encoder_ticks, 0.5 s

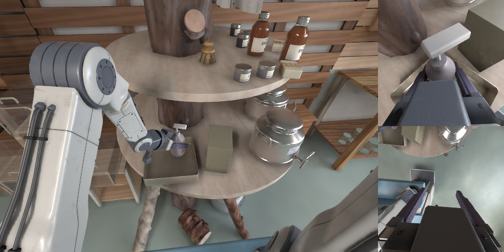R joints 50 -2 69 0 113 -50, 462 -398 522, 0 0 -100, 0 -100 0, 80. L joints -13 40 121 -45 -33 18, 769 -21 87, 53 -51 -67, -70 -72 0, 58. Torso joints 868. Camera 244 -8 637, 75 -8 -66, -10 -99 0
2612,2028,2828,2048,3336,1484,80,1904,2509,3420,1531,1675,2255,58,868

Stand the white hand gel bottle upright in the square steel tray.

2612,2028,2828,2048,3335,1484,80,1904,2538,3416,1560,1658,2221,54,868
